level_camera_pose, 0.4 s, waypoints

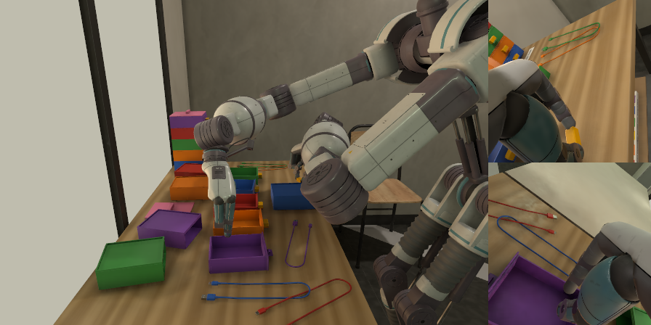R -57 410 739, 1 100 1, 6 1 -100, 3, tips 21 41 154, 24 74 155, 9 54 93. L 210 451 1204, -12 99 -4, 54 4 -84, 11, tips 21 -34 153, 25 -76 155, 9 -55 91. Base. Camera 509, -1 31 95, 100 3 0
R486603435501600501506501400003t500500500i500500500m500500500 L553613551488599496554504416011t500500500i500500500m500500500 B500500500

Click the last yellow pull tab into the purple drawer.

Rt500500499 L547603536488599498548504412000t507452479i508545475m500501494
